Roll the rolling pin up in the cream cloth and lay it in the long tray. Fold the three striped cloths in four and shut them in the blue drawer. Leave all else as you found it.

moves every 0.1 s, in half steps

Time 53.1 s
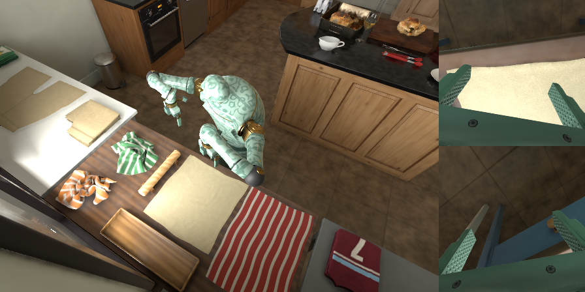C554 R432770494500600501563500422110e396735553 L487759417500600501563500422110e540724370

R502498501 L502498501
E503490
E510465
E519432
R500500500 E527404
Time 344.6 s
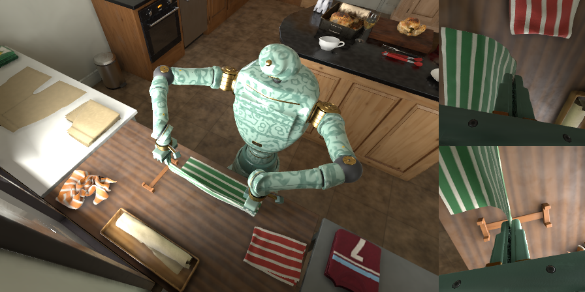C554 R441732390496600493449492414002e437664465 L533732335496600494449493415003e607665346

R480528469496500504500 L481528466496500504500
R481530466496500504500 L481530466496500504500
R481530466496500504500 L482530468494500503500
R480530469494500503500 L482532468494500503500
R482528471 L482530471
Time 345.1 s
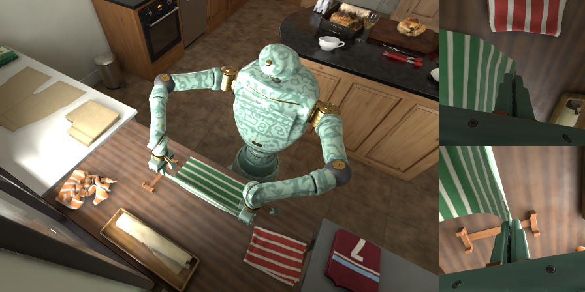C554 R435741381494599490449488415002e438669457 L528740326494599490449488415003e601671345

R487522477497500503500 L486522478497500503500
R491514484497500503500 L492514485
L496506493
R500500500
L501498501497500500500
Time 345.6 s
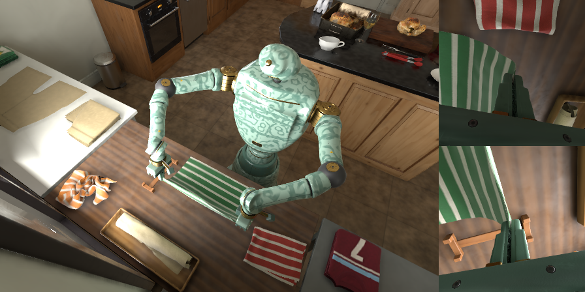C554 R433744377493599488449486415002e439672454 L525744322493599489449487415003e598674346

hold
hold
hold
hold
hold
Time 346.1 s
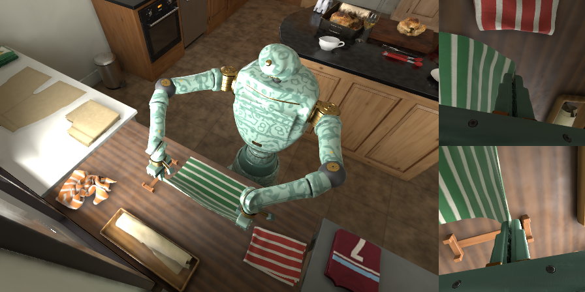C554 R433744377493599488449486415002e439672454 L525744322493599488449486415003e599674346

hold
hold
hold
R505502512499500501500 L507502510
R512506522 L512506519499500501500
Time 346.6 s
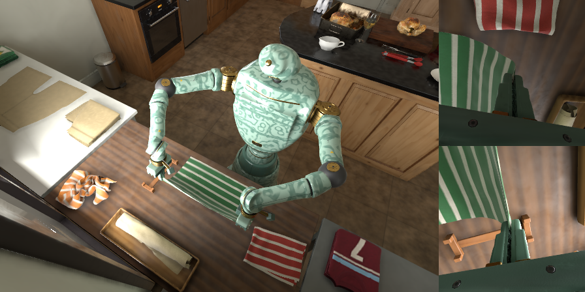C554 R433745378493599488449486415002e439672455 L526744323493599488449486415003e599674346

R517512531497500503500 L517510528497500503500
R521514535497500503500 L519512534497500503500
R522518539497500503500 L521516538497498503500
R522518539496500501500 L522518537
R521520538496500501500 L522520537497500503500
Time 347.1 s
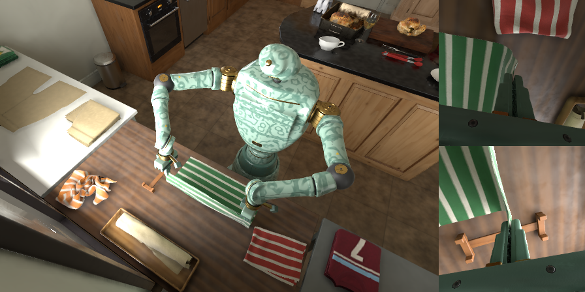C554 R439749387491598485450482415002e436673464 L531748331491599485450483415003e606675344

R522522537497500503500 L521520535497500503500e521502497
R522524537497500503500e494502527 L521522535497500503500e517502498
R521522535497500503500 L519522534496500501500
R521522535496500501500 L521524535494500503500
R521526535497500503500 L521524535
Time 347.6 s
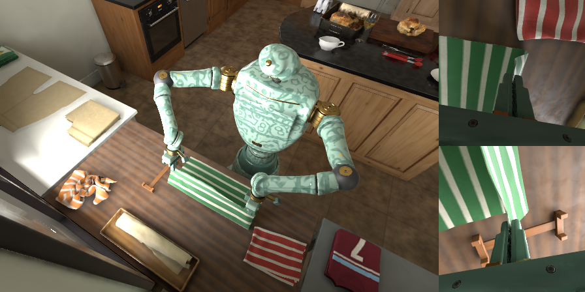C554 R444755397489598481450478416002e434675472 L536755340489598482450479416003e611676344

R519526534497500503500 L519524534497500503500
R521526535497500503500 L519526534497500503500
R521528535494500503500 L519526534496500504500
R519528534494500503500 L518524532496500504500
R519528534496500504500 L518526532494500503500
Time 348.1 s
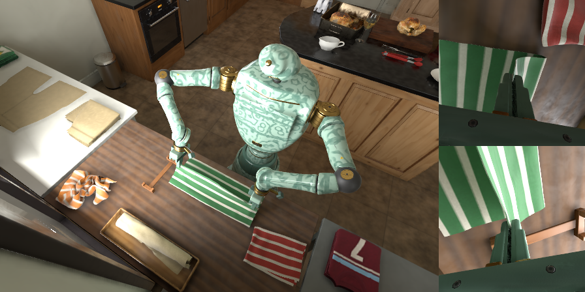C554 R450762405487597478451474417002e433679479 L541761349486597478451474417003e614680343

R519528534496500504500 L518528532496500501500
R518528532494500503500 L518528532497502503500e500512500
R519528534496500501500 L518528532496500504500e500516500
R521528535497500503500 L519526534494500503500e504528502
R521526535496500504500 L521524535494500503500e511538503
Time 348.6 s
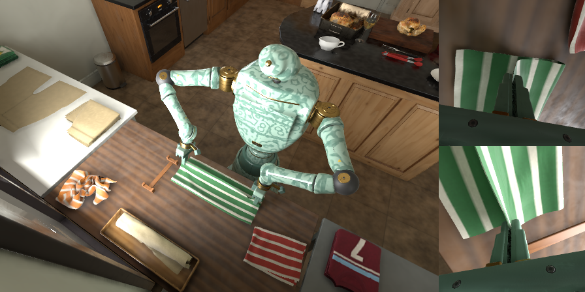C554 R455770414484595474451470418002e433683485 L546769357484595474451470418003e615686344

R521524535494500503500 L521522535496500504500e512542505
R521522535494500503500 L521520535496500504500e512542505
R516516526 L516514526e510532505
R512510519499500501500e503516516 L510510518e503516503
R505504509 L507506510
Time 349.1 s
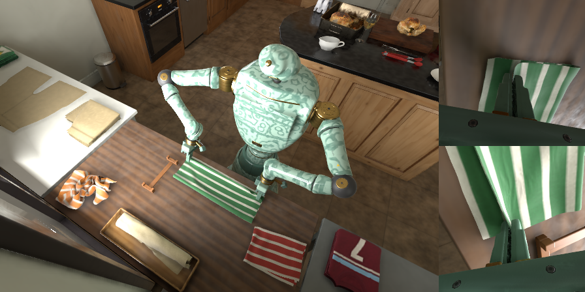C554 R460775422483594470452466419002e434687490 L551774365482594471452466419003e617694345

R501502504
hold
hold
L500498500499500501500
R500500503500500500512 L500498500499500501511
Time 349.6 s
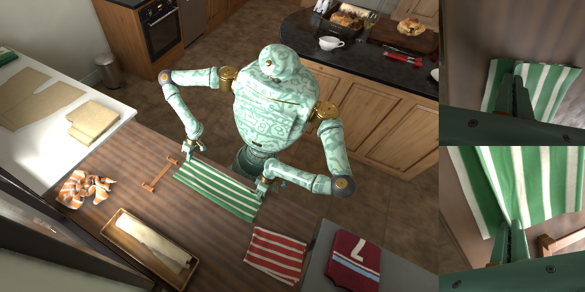C554 R460775422482594470452465420002e434688491 L551774365482594471452466419003e617694345

R499498501 L500496500
R500494500503500500520 L500492500500500497528
R503488503509500495500 L503488503505506493500
R504484507515500492512 L505486506509514489511
R501476513516500491500 L512478508512518486500
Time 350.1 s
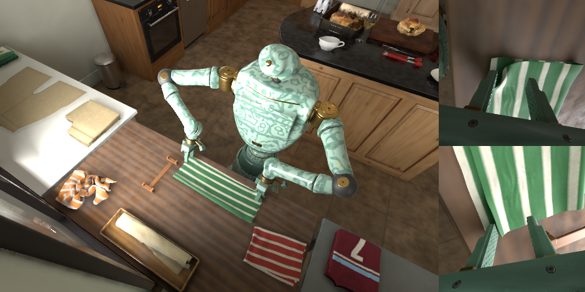C554 R460773423486596477451473417042e434686490 L552772366486596476445472421042e617692344

R498468515516500491500 L515468505512518486500
R498464510513496494500 L510466502509518489500
R501464501510490496500 L501466499506520492500
R500458497510486496500 L497462494505526490500
R499452496510484496500 L496456493506530489500
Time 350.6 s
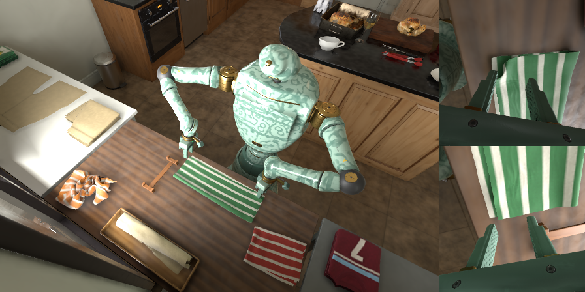C554 R459762425492599487456485411042e434681492 L553762366491599486428484433042e619684344

R500454494510482496500 L493456490508532490500e497456500
R502460493511480498500 L492462488506532492500
R502464493510476499500 L489466485503532492500
R503468492507472499500 L485468484505532493500
R505470490506470497500 L482472484503534494500
